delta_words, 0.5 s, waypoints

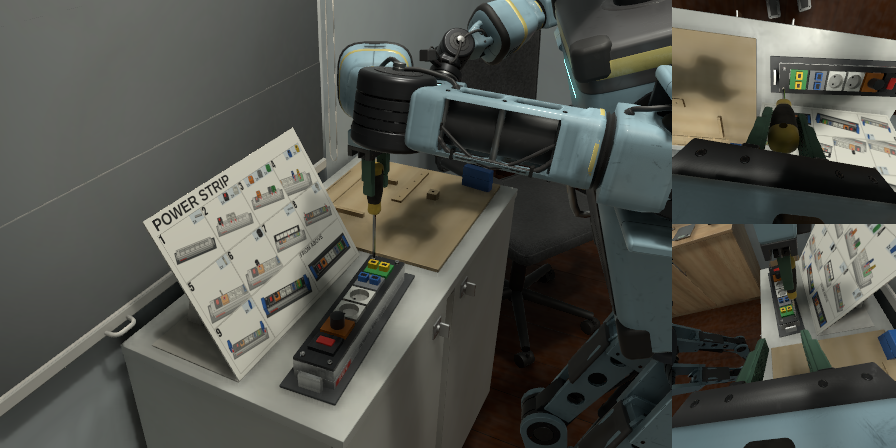R 161 503 1186, -37 62 -70, -89 0 46, 46. L 59 539 1050, 0 100 -1, -59 -1 -81, 33. Base. Camera 753, -1 51 86, 100 2 0

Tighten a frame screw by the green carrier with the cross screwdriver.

R right 0 L down 2 near 1 cw 45 close 33 B500500500
